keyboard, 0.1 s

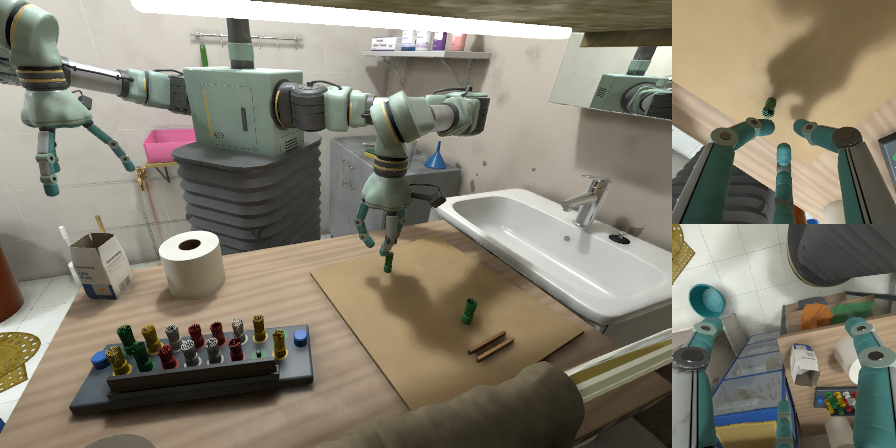R -491 211 567, 0 100 0, 92 0 -38, 142, tips 0 -82 147, 71 41 147, -71 41 147. L 101 328 521, 0 100 0, 13 0 -99, 26, tips 0 21 147, 18 -11 147, -18 -11 147. Base. Camera 413, 1 48 88, 100 -3 0

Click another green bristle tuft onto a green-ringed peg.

L> d4 f3 w2 x1
